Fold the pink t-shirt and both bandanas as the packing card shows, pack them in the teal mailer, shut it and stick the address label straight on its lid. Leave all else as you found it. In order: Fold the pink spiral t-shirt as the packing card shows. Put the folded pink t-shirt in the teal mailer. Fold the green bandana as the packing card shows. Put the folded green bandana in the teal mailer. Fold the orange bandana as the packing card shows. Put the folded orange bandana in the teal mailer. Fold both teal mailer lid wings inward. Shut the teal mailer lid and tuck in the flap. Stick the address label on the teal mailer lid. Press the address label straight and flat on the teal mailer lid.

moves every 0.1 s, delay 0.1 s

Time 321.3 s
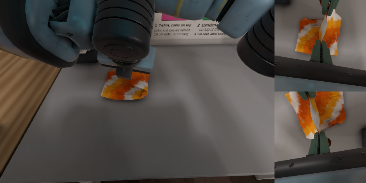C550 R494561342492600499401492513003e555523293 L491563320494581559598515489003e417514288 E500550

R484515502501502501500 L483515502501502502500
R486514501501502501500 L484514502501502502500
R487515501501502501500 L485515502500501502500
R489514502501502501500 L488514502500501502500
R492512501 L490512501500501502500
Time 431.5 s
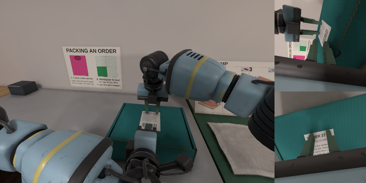C524 R516572359504597523599500483030e565532290 L509569326516518597497598483014e427542290 E500524

hold
hold
hold
R500502500 L497495500500501500504
R500503500 L493490499499502500508
L487484500498503501500
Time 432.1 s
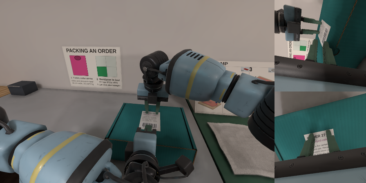C524 R516572359503597523599500483030e565532290 L508567325517518597497598483022e425541290 E500524

L482481502496503501504
R500499500 L478478503496504501500e465482489
R500496500e498500500 L475478504496505501504e462481485
R500493497e500493499 L474480504496504501500
R499492492 L474484505496504501505
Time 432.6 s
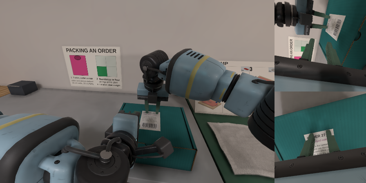C524 R516571359504597522599500483030e565531290 L497556326524524594494597476030e406533283 E500524

R498494488 L471490507496503501500
R497497485 L468493509496502501505
R497500485 L463495511497502501500
R498502487 L459496512497502501505e460501471
R498503490 L455497514496502502500e460500467
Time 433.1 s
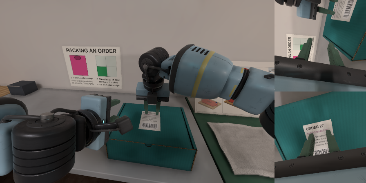C524 R515570352504597523599500483030e570529289 L480552331528531591490595470045e386532270 E500524

R499504494 L454497515496502502505
R500505497 L454497515497502501500
R500505499 L456498514497501501505
R500504500 L459498514497501501500
R500504500 L464498512498501501505
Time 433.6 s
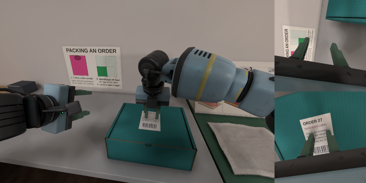C524 R515572349504597523599500483030e572530289 L456550338530538588487593465055e370535254 E500524

R500503500 L470499510498501501500e489499482
R500502500 L477499507e493498487
L488499504
hold
L500500501
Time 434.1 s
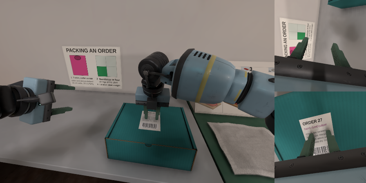C524 R515572349504597523599500483030e572530289 L444550342530540586485592463060e366536248 E500524

hold
L500500500
R500502500
R500503500
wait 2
R500498500
R500494500
